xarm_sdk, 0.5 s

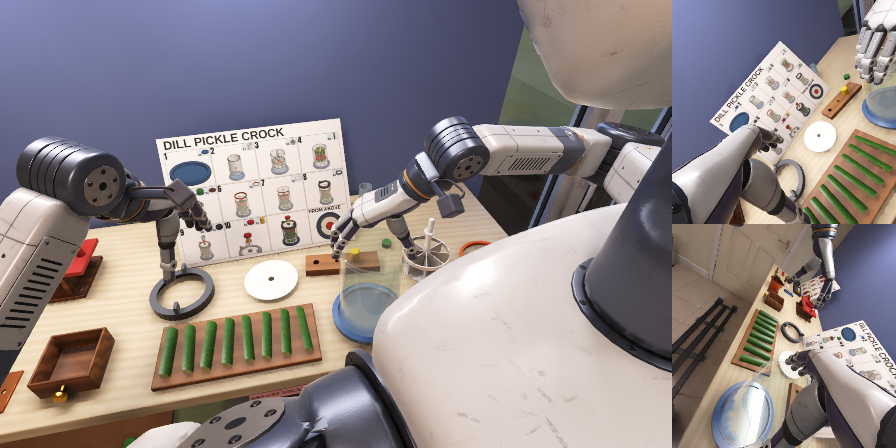R 403 -23 182, 1 3 -100, 46 89 3, 96, tips 15 -20 119, 22 110 122, 4 109 125, -12 106 122, -28 102 104. L 487 263 232, 0 0 -100, -85 53 0, 96, tips 15 12 123, 21 -106 124, 4 -106 125, -13 -107 122, -28 -104 102. Base. Camera 2 203 621, 72 -29 -63, -39 -92 -2
right.set_servo_cartesian([403.1, -23.0, 181.8, 178.4, -0.4, 152.9])
right.set_gripper_position(850)
right.move_thumb(14.8, -20.3, 119.2)
right.move_index(21.7, 110.1, 122.0)
right.move_middle(4.3, 109.3, 124.9)
right.move_ring(-12.4, 106.3, 121.8)
right.move_little(-27.6, 101.8, 103.5)
left.set_servo_cartesian([487.3, 263.2, 232.2, 179.9, 0.2, -122.3])
left.set_gripper_position(850)
left.move_thumb(15.1, 12.0, 123.1)
left.move_index(21.1, -105.7, 124.2)
left.move_middle(4.0, -106.2, 125.3)
left.move_ring(-12.5, -106.9, 121.5)
left.move_little(-28.1, -104.4, 102.2)
base.move(0.0, 0.0, 0.0)

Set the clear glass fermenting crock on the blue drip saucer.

right.set_servo_cartesian([405.2, -20.5, 170.6, 179.0, -1.4, 152.9])
right.move_thumb(10.0, -5.6, 122.5)
right.move_index(18.9, 89.6, 126.9)
right.move_middle(4.9, 96.5, 126.0)
right.move_ring(-10.2, 98.0, 123.6)
right.move_little(-28.0, 102.3, 103.5)
left.set_servo_cartesian([486.8, 263.1, 232.4, 179.9, 0.2, -122.3])
base.move(0.0, -0.2, 0.0)
